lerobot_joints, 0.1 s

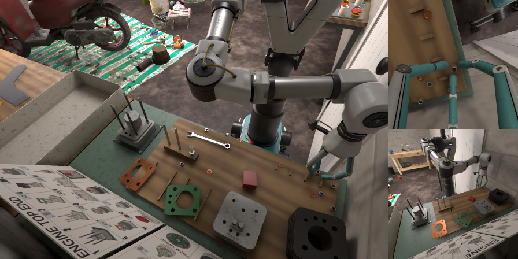R joints 76 5 -90 107 72 -93 -22, 436 164 26, 0 0 -100, -55 83 0, 24, tips 0 -18 200, 16 9 199, -16 9 199. Torso joints 317. Base. Camera 846 -64 662, -57 -25 -78, -32 94 -7
{"j1.pos": 75.6, "j2.pos": 4.9, "j3.pos": -90.2, "j4.pos": 106.6, "j5.pos": 72.1, "j6.pos": -93.4, "j7.pos": -22.3, "grip.pos": 14, "thumb_x.pos": 0.0, "thumb_y.pos": -18.3, "thumb_z.pos": 199.7, "index_x.pos": 16.0, "index_y.pos": 9.4, "index_z.pos": 199.4, "middle_x.pos": -16.1, "middle_y.pos": 8.7, "middle_z.pos": 199.5, "t1.pos": 316.8, "forward.pos": 0.0, "left.pos": 0.0, "turn_left.pos": 0.0}

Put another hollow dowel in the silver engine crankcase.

{"j1.pos": 75.6, "j2.pos": 4.9, "j3.pos": -90.2, "j4.pos": 106.6, "j5.pos": 72.1, "j6.pos": -93.4, "j7.pos": -22.3, "grip.pos": 10, "thumb_x.pos": 0.0, "thumb_y.pos": -14.3, "thumb_z.pos": 199.7, "index_x.pos": 13.0, "index_y.pos": 7.4, "index_z.pos": 199.4, "middle_x.pos": -12.1, "middle_y.pos": 7.2, "middle_z.pos": 199.5, "t1.pos": 316.8, "forward.pos": 0.0, "left.pos": -0.1, "turn_left.pos": 0.0}
